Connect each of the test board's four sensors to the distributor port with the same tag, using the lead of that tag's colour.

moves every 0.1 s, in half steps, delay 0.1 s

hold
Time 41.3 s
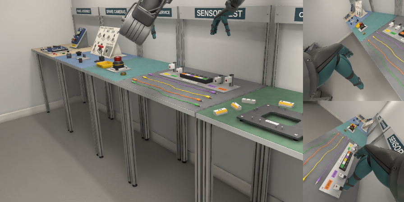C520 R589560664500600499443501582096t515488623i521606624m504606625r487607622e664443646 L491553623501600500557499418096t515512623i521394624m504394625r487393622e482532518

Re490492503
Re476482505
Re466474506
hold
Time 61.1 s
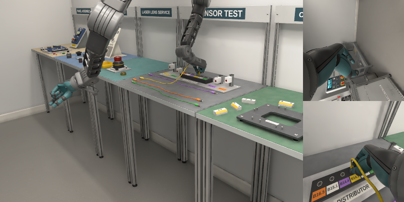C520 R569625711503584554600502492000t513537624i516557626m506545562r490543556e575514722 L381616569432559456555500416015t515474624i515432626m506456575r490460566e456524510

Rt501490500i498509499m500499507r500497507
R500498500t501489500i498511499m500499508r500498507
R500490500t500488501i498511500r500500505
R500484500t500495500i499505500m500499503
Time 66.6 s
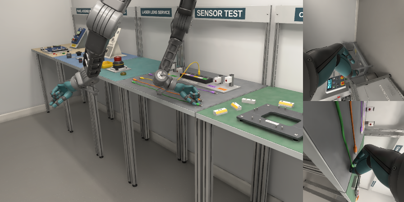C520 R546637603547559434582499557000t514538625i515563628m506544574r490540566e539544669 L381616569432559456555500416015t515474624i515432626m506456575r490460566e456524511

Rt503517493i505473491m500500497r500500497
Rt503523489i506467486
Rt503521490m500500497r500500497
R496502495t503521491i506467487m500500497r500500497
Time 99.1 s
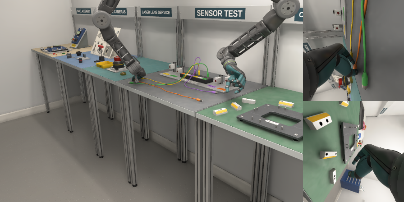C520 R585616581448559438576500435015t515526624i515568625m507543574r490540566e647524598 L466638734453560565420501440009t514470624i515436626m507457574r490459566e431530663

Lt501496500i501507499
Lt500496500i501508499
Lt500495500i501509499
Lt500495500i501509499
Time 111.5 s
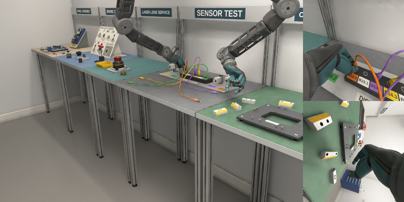C520 R585616581448559438576500435015t515526624i515568625m507543574r490540566e646524598 L551627736557581486474502403000t519463624i516443626m507455563r489457556e457540672

hold
Lt500483494i504521492
L494522485t500498500i500502500
L494520485t499502500i500498500
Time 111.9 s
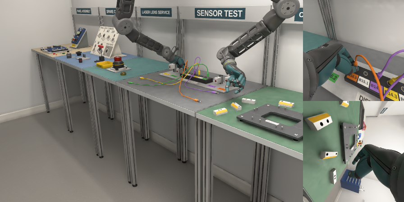C520 R585616581448559438576500435015t515526624i515568625m507543574r490540566e646524598 L551627735557581486474502404000t520463624i516442627m507455563r489457556e457540672

L499508490t499504500i500498499
L505484496494500500500t499510500i500492498m500500502r500501502
L510466497491500498500t497509500i499492497m500501505r500501505
L509470502t497505501i500494498m500501504r500501506
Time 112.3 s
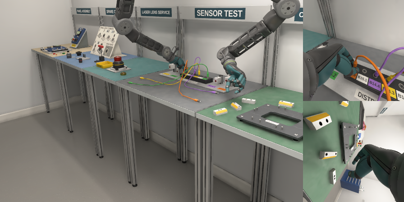C520 R585616581448559438576500435015t515526624i515568625m507543574r490540566e647524598 L551626734556581483474498404009t519470624i515435626m507456564r489458557e456540672

Li500499500m499501506r501501506
L500500500t498500500i500502501m499500506r501501505
Lm500500506
Lm500500502r500501502
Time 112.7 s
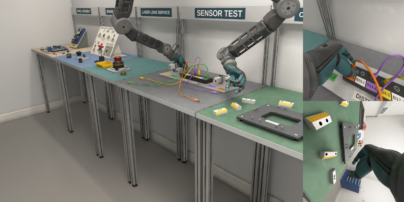C520 R585616581448559438576500435015t515526624i515568625m507543574r490540566e647524598 L552624734556581482474497404013t516473624i515432625m506457572r490459564e455539673

Lm500500502
Lt500496500i500505500r500500501
L499498502501500498500
L497498503503500495500t500496500i501506500
L496500501503500497500t500496500i501506500
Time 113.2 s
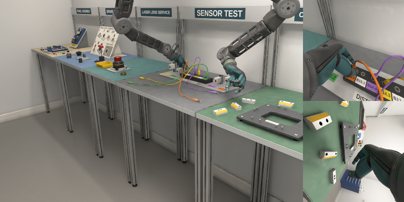C520 R585616581448559438576500435015t515526624i515568625m507543574r490540566e647524598 L552623734557580483474498404008t515470624i515436626m506457574r490460566e455539673

L498500501i501506500
Lt499496500i500506500
Lt500498500i500501499
Lt501494498i501507497m500500499r500500499
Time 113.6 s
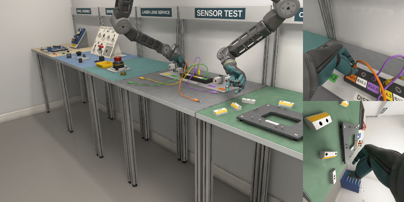C520 R585616581448559438576500435015t515526624i515568625m507543574r490540566e647524598 L551623735558580484474499404002t515467625i516442626m506457574r490460566e454539673

Lt501488496i502513495m500500497r500500497
Lt502483494i503518493
Lm500500497r500500497
Lm500500497r500500497
Lm500500497r500500497
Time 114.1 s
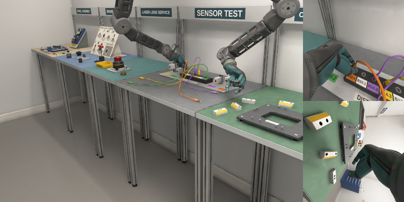C520 R585616581448559438576500435015t515526624i515568625m507543574r490540566e647524598 L551623735558580484474499404000t515465624i516444625m506457571r490460562e454539673

Li503516494m500500497r500500497
L501500502
L501502504m500500497r500499497
L501504502
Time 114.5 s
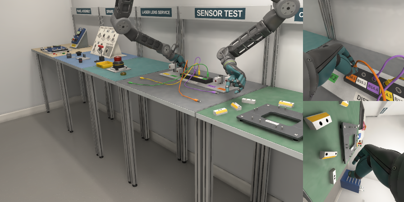C520 R585616581448559438576500435015t515526624i515568625m507543574r490540566e647524598 L551623735558580484474499403000t515465624i517444625m506456567r490460559e454539673

Lm500500497
L497506497r500499499
L497508497
Lm500499498r499499499
hold
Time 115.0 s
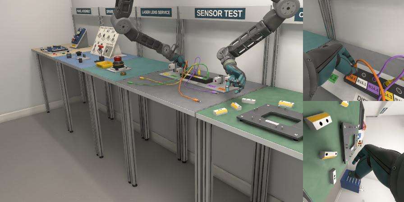C520 R585616581448559438576500435015t515526624i515568625m507543574r490540566e647524598 L551624735558580484474500403000t516465624i517444625m506456564r490458556e455539673

hold
L494514495t502475490i504525488m500500501
L494520493t503466483i506534481m500500501
L491526492t503466482i507534480
L492530488t503466483i507535480m500500499
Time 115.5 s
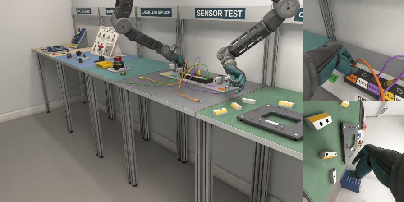C520 R585616581448559438576500435015t515526624i515568625m507543574r490540566e647524598 L551624735559579484474500403000t517464624i517444625m506455563r489457556e455539674

L491532484i507535479
L491534482
hold
hold
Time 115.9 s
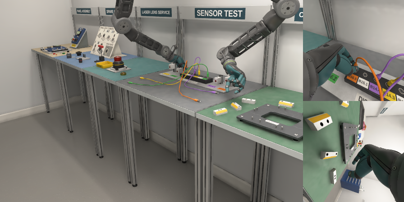C520 R585616582448559438576500435015t515526624i515568625m507543574r490540566e646524598 L550626735559579485474501403000t520463623i516443625m506455563r489457556e455539674

hold
hold
L497512488
L499504490
L502498493
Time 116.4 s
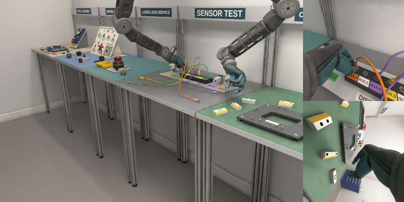C520 R585616581448559438576500435015t515526624i515568625m507543574r490540566e647524598 L550626735559579485474501403000t520463623i516444625m506455563r489457556e455539674

L503496495
hold
hold
L501498498
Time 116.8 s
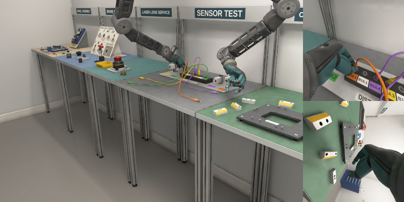C520 R585616581448559438576500435015t515526624i515568625m507543574r490540566e647524598 L551626735558580484474500403000t518464623i516444625m506455563r489457556e455539673

Lt503466482
L501496498
L501494498
hold
L502494499
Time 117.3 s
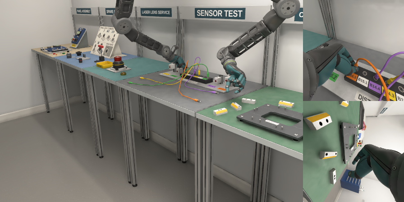C520 R585616581448559438576500435015t515526624i515568625m507543574r490540566e647524598 L551626735558580484474500403000t518464623i516444625m506455563r489457556e455539673

hold
hold
L499500498t502482493i504519492
L497504497t500499500i500501500
Lt499502500i496498500
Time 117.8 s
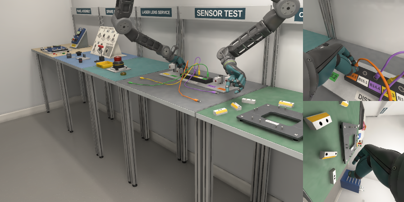C520 R585616581448559438576500435015t515526624i515568625m507543574r490540566e647524598 L551626735558580484474500403000t519464624i523443626m506455562r489457556e455539673

L501496498t499504500i493496499
L502492499t499510500i498491499m500501503r500501502
L499484502i498490499m500501507r500501505
L487472506501502502500t498505501i499494500m500501507r501502506
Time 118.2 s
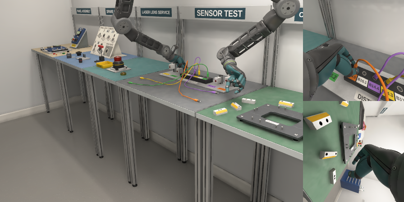C520 R585616581448559438576500435015t515526624i515568625m507543574r490540566e647524598 L551625734558580484474499404011t517471624i516435625m506456564r489458557e455539673

L468462505502502508500m500500502r501501506
L442456500507506523500t499500500i500501500m500501503r500501505e440476493
L421456492511510538500m500501503r500500503e430470489
L409464487516510547500r500500502e432468486
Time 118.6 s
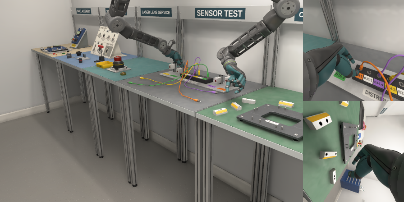C520 R585616581448559438576500435015t515526624i515568625m507543574r490540566e647524598 L542617735548587485471500404015t516474624i515431625m507458570r490460565e447536672

L407478479516512549500m500500502e441470484
L407490473516512549500m500499502e449472481
L406496471518512549500e453472480
L404500470520512548500
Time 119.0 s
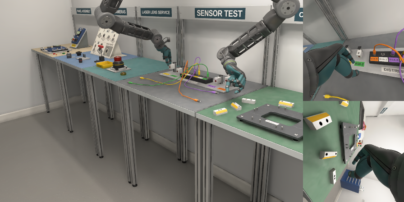C520 R585616581448559438576500435015t515526624i515568625m507543574r490540566e646524598 L520613731513599494463499407015t516474624i515432625m507458573r490460566e434530669

L402500470520512546500m500499501
L398502471520512546500
L396502470522510548500
L394504470524510547500
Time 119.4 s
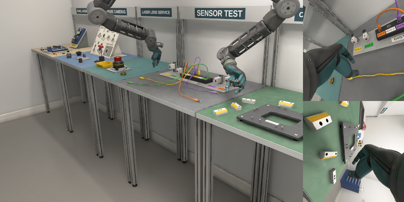C520 R585616581448559438576500435015t515526624i515568625m507543574r490540566e646524598 L497613725479597509455499411015t516474624i515432625m507457574r490460566e424524664

L394508470525512545500
L395514474525512545500e476478482
L397526476525512545500e487490483
L408546479527512544500e507516475
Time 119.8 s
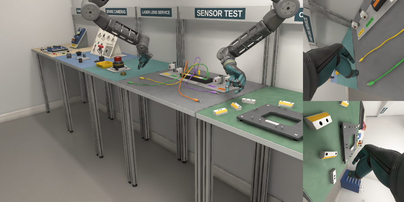C520 R585616581448559438576500435015t515526624i515568625m507543574r490540566e646524598 L474614720451582529448499415015t516474624i515432625m507457574r490460566e418518659

L424566480527510542500e528538469
L456574486519508528500
L484572496510504514500
L498552501
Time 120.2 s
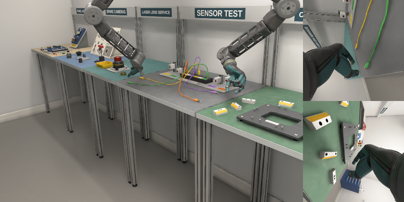C520 R585616581448559438576500435015t515526624i515568625m507543574r490540566e647524598 L460627717435562545442499418015t516474624i515432625m507457574r490460566e422524654

L502530499
L498512501
hold
hold
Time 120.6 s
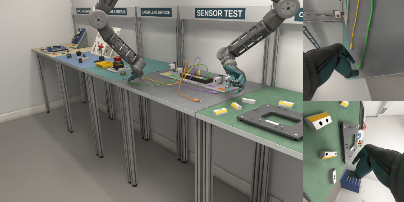C520 R585616581448559438576500435015t515526624i515568625m507543574r490540566e647524598 L459633717435561545442499418015t516474624i515432625m507457574r490460566e428529653

hold
L500512500
L500522500501502502500
L500522500
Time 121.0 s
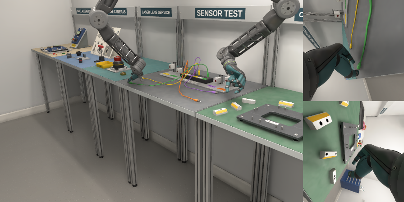C520 R585616581448559438576500435015t515526624i515568625m507543574r490540566e647524598 L459635717435561546442499418015t516474624i515432625m507457574r490460566e428529653

L500516500
L500510500
hold
L500500500
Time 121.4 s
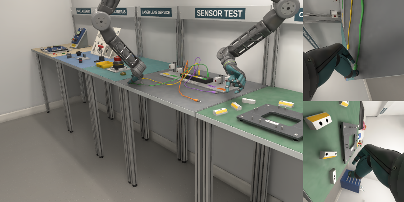C520 R585616581448559438576500435015t515526624i515568625m507543574r490540566e647524598 L459638717435560546442499419015t516474624i515432625m507457574r490460566e431532653

hold
Lt499496500i500505500
L499502498
L499504498t499496500i500505500
L499504498t500496500i500505500
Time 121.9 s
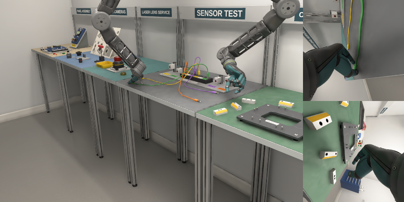C520 R585616581448559438576500435015t515526624i515568625m507543574r490540566e647524598 L459638717435560546442499419010t515471624i515436625m507457574r490460566e431532653

Li501505500
L499504498t501496500i501506500
Lt500496500i501507499
Lt500496500i501508499
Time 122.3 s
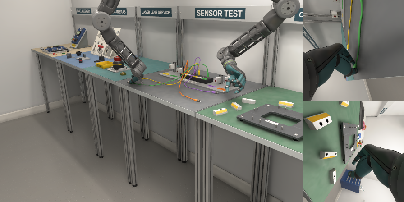C520 R585616581448559438576500435015t515526624i515568625m507543574r490540566e647524598 L460638718435560547442500419004t515467624i515439626m507456574r490460566e431532653

Lt500496500i501508499
Lt500499500i501505499
Lt501492497i502512496m500500499r500500499
Lt502483494i504520492m500500497r500500497
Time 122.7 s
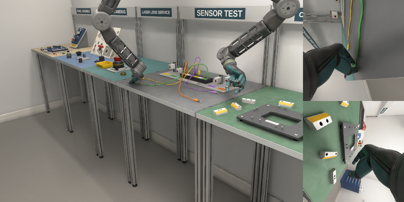C520 R585616581448559438576500435015t515526624i515568625m507543574r490540566e646524598 L460638718435560547442500419002t515465625i515441627m507456574r490460566e431532653

Lt503478491i505525488
Lt502480492m500500497r500500497
Lt502479492i504525489m500500497r500500497
Lm500500497
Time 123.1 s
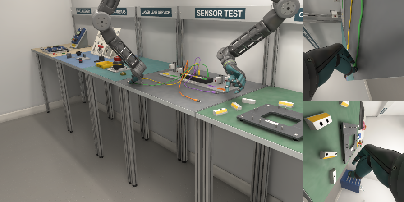C520 R585616581448559438576500435015t515526624i515568625m507543574r490540566e647524598 L459638718435560547442500419000t515463624i516442626m507456570r490460562e431532653

Lm500500497r500500497
L498500494
L499476496m500500497r500499497
L500444500498500499500
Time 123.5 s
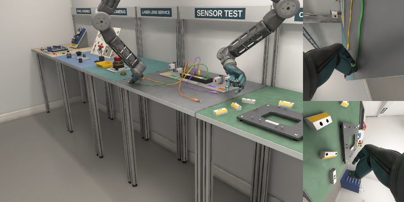C520 R585616581448559438576500435015t515526624i515568625m507543574r490540566e647524598 L459637717435560546442499419000t515463624i517442626m507456567r490460559e431532653

L506406507493496492500t501485495i502518493m500500497r500499498
L518384511489492482500t501491497i501512496m500500497r500499498e428426525
L542390523481488472500t501489496i502513495m500499498r500499499
L566412535477484463500t502487495i503516494r500499499
